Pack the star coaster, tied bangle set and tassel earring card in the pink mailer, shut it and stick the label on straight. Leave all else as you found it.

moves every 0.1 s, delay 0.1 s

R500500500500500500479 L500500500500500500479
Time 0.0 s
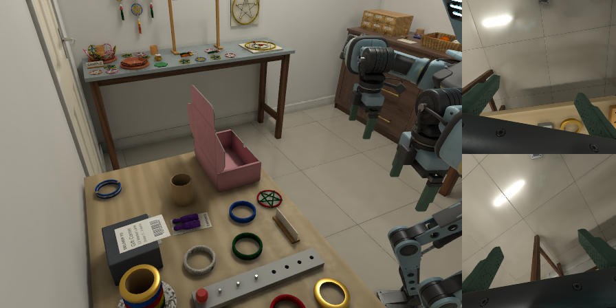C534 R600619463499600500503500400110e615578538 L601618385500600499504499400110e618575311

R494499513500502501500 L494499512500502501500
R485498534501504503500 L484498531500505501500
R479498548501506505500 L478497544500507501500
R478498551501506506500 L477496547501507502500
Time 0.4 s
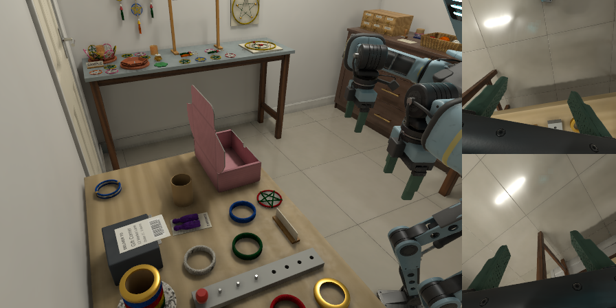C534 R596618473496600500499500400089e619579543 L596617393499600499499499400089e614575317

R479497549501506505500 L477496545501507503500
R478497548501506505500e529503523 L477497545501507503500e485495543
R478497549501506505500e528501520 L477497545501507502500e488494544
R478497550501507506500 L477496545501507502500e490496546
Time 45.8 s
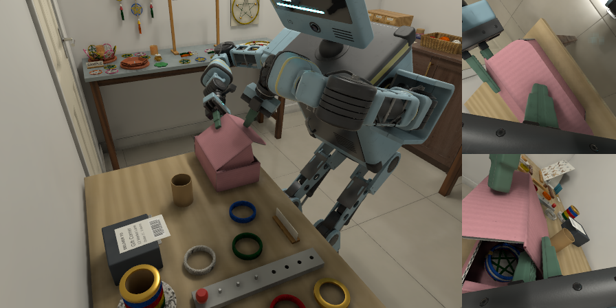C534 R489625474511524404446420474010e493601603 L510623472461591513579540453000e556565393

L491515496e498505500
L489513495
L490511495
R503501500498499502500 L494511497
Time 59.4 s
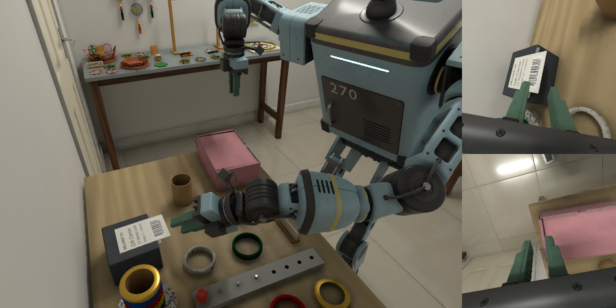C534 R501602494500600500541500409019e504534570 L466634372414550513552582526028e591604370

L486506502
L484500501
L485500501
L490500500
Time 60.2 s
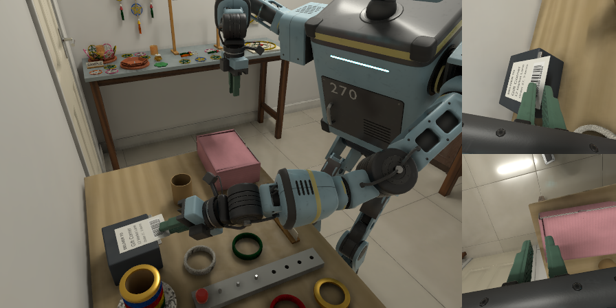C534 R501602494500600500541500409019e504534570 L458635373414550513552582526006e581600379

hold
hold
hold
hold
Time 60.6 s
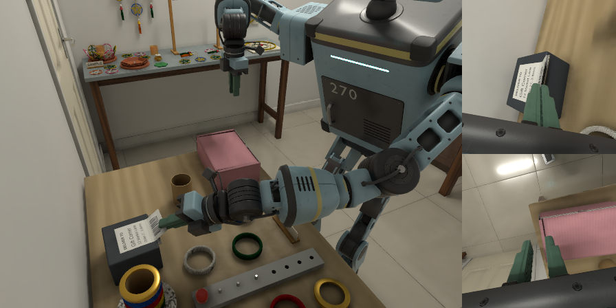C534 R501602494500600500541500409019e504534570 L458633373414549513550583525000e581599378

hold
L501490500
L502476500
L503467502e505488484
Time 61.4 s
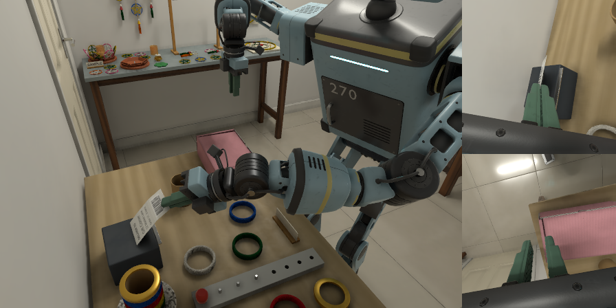C534 R501602494500600500541500409019e504534570 L462618377412546512547585523000e585597370

L535490534494503515500
L536491536493503516500
L536492536493503516500e535540511
L533493537494502516500e532538519
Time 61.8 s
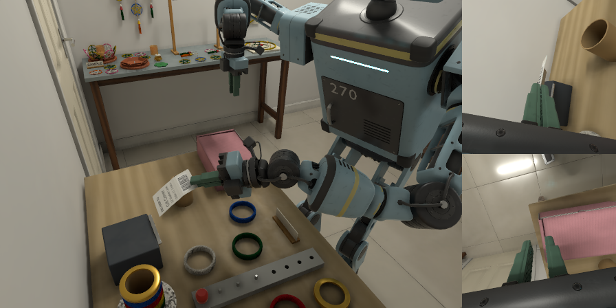C534 R501602494500600500541500409019e504534570 L477614391404526513528595512000e601613368

L529495540494502515500e527537526
L523499543495502511500e519533532
L518503546498501506500e513529536
R496503491500501500500 L514505547499500503500e508524540
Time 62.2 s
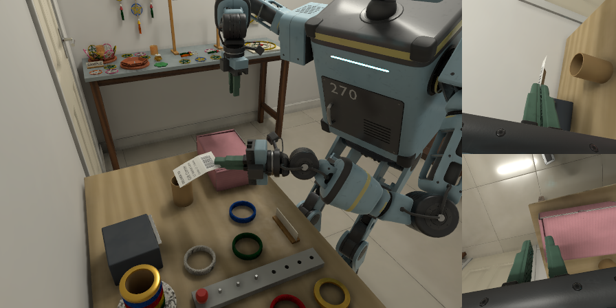C534 R501602494500600500541500409019e504534570 L489613410402509515510599504000e613628379

R491507479 L511508549499500503500e506522543
R488508472500501500500 L509508550499501503500
R489509471500502500500 L508508550499501503500
R489509473499502500500 L509507551499500503500
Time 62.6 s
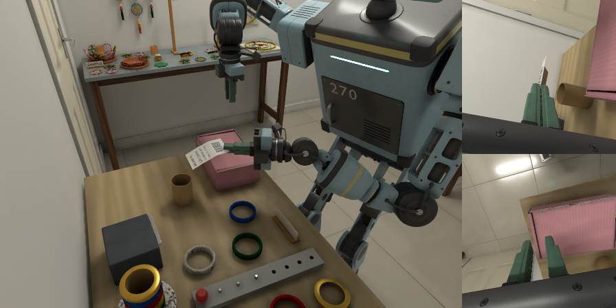C534 R497605485500600501539501408019e500526559 L494616432401505515505600503000e616638397

R489509473499502500500 L509508551499500503500
R489509473 L509508549498501503500e511507545
R489509472499502500500 L510510545498501502500e512504541
R492509474 L515513534e517503530
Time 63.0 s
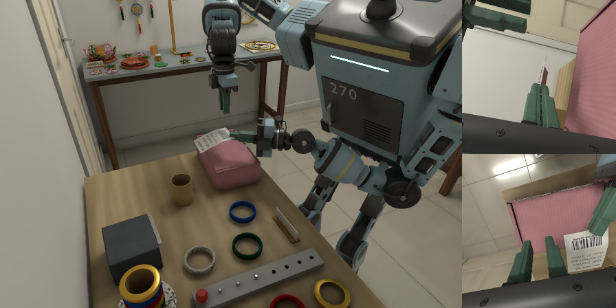C534 R492609473500600500537500407019e495521543 L498620454401501516501600500000e620643419

R497510477 L519516522500500501500e521504516
R503511480500500501500e492504476 L514512511e515503506
R507512483e491510481 L505506503
R506508489e494507490
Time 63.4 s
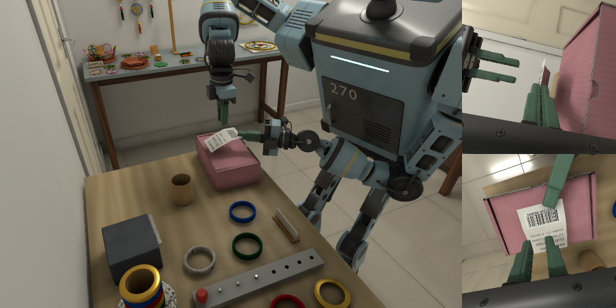C534 R492614463500600500536500407019e492521531 L504625462401500516500600500000e628645428

hold
hold
hold
R494511498e493513500 L504503501
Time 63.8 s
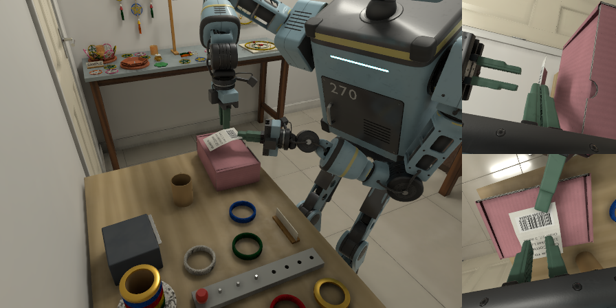C534 R493615461500600500536500407019e490523528 L504625462401500516500600500000e628645428

R489523496e488523496 L506507502
R487527496500501500500 L504513502e507501502
R487525496 L501516500e505501501
R488525496e492518493 L500513500e503500501
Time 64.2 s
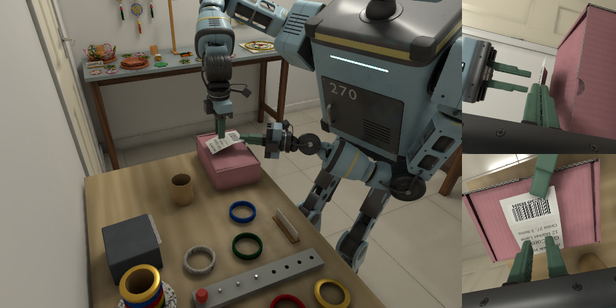C534 R488624459500600500535500406019e486530526 L505629463401500516500600500000e630645429

R490524496e491523496 L500506500e501500499
R493520498
R497515500
R500512500
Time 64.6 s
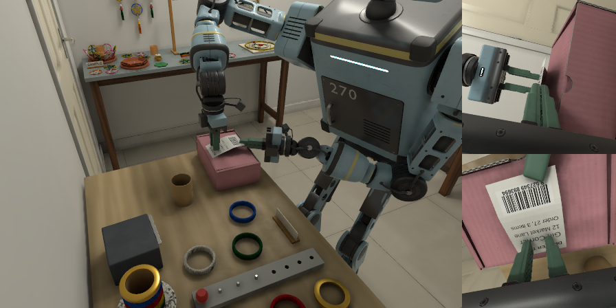C534 R485634458500600500535500406019e483538523 L505632463401500516500600500000e631645429

R500511500 L500500500
R500507500
hold
hold
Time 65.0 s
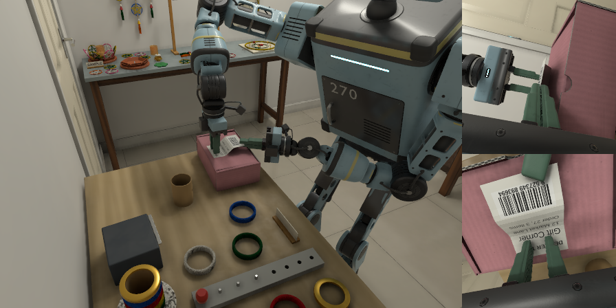C534 R485636458499600499535500406019e483539522 L505632462401500516500600500000e631645429

L501494501500500500520
L501490501
L502492501
L504499501
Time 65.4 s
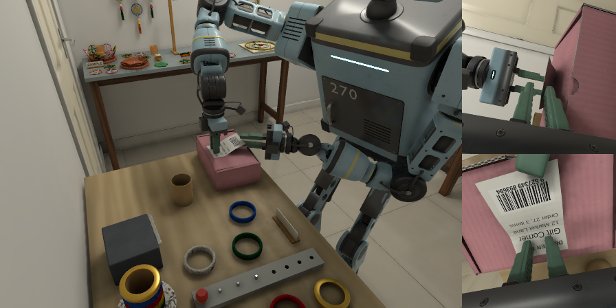C534 R485636458499600499535500406019e483539522 L506629463401500516500600500020e631645428

L509500502
L515500503
L523500501
R500504500 L528498497
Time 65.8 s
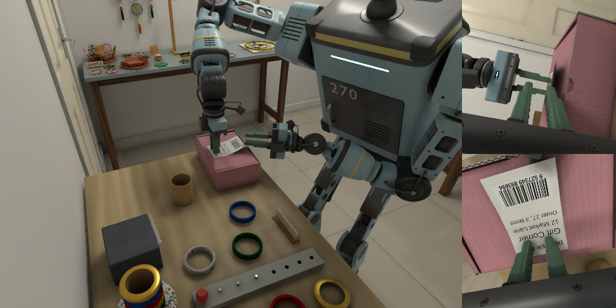C534 R485636458499600499535500406019e483539522 L511629464401500516500600500020e635645429

R501496501 L521495482e519502478
R505488502 L511493466e508501461
R516489505 L507492459e504499456
R525498509 L507493459e505497457
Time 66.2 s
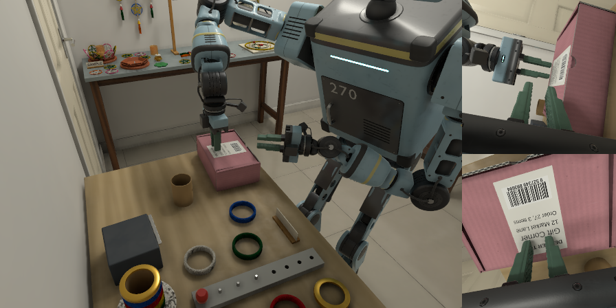C534 R486633459499600500535500406019e483538523 L519627454401500516500600500020e643646420

R519509508 L507493459e507495458
R507515503 L507492459e508492459
R502511501 L507493458e509490460
L506493461e509489464
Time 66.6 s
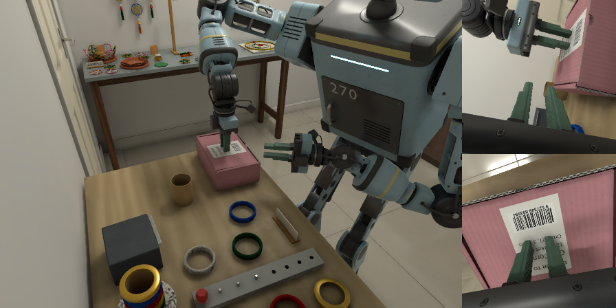C534 R493637461499600500535500406019e483538524 L523623436401500516500600500020e645644401

R500504500 L504496477
R501502500
R502494501
R506487502 L499500500
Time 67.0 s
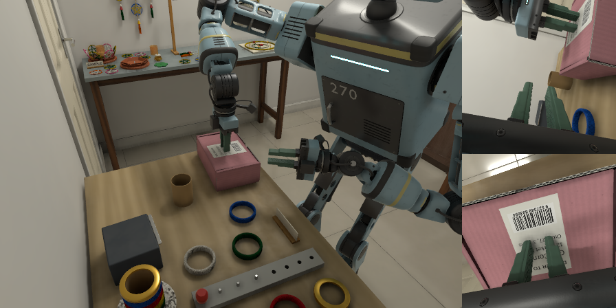C534 R493637461499600500535500406019e483538524 L524622427401500516500600500020e648641391

R517489506
R526498510
R519510507
R508516503
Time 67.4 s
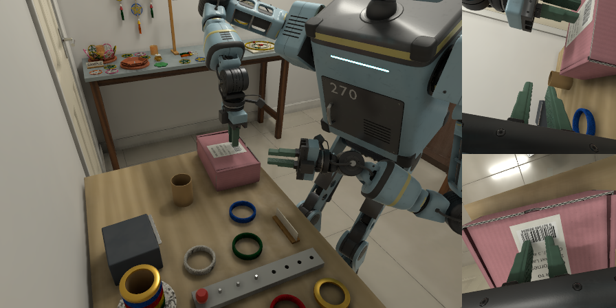C534 R501634464499600500535500406019e484535525 L524622427401500516500600500020e648641391

R502512501
hold
hold
R499481500501500499540e503493510 L500500500500500500540
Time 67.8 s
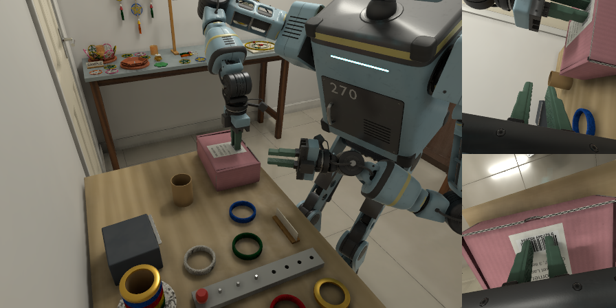C534 R502637464499600499535500406019e484537524 L524622427401500516500600500020e648641391

R498458501501500499540e508484521 L500500500500500500540
R496447501500500500540 L500500500500500500540
R495448502500500500533 L500500500500500500529
R493449502 L500500500
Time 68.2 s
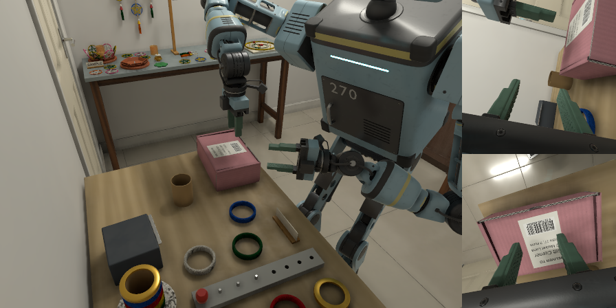C534 R501619465499600500535500406059e487531531 L524622427401500516500600500062e648641391

R493452502
R496471502
R499491501
hold
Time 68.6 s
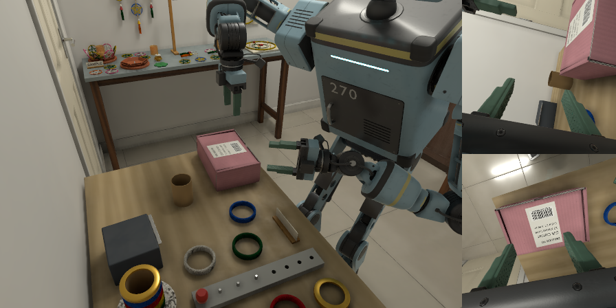C534 R499603466500600500535500406070e492524539 L524622427401500516500600500070e648641391

hold
hold
R500500500
hold
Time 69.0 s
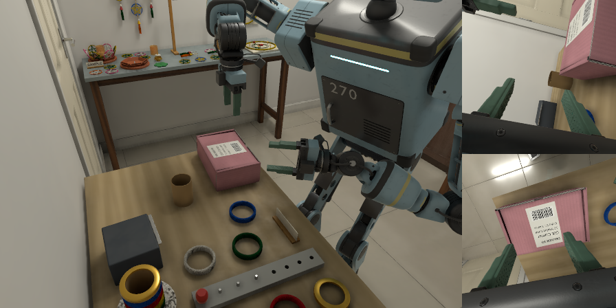C534 R499603466500600500535500406070e492524539 L524622427401500516500600500070e648641391

hold
hold
hold
hold
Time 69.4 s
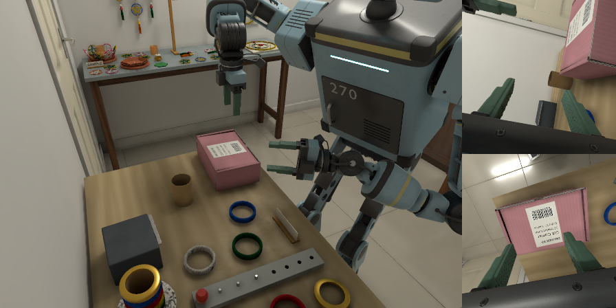C534 R499603466500600500535500406070e492524539 L524622427401500516500600500070e648641391

done
